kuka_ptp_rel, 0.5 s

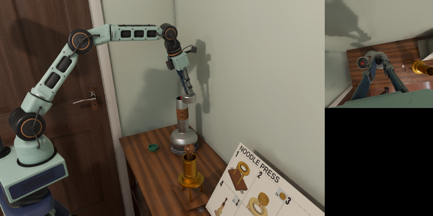R joints 1 41 -26 59 19 66 -8, 695 -166 366, 27 -8 -96, -26 -97 1, 21. Torso joints 379. Camera -172 -1095 876, 55 72 -43, 77 -63 -8

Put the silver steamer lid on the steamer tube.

PTP_REL {A1 -3.80, A2 1.29, A3 2.62, A4 -4.81, A5 -1.11, A6 2.76, A7 -0.40}
GRIP(1.5)
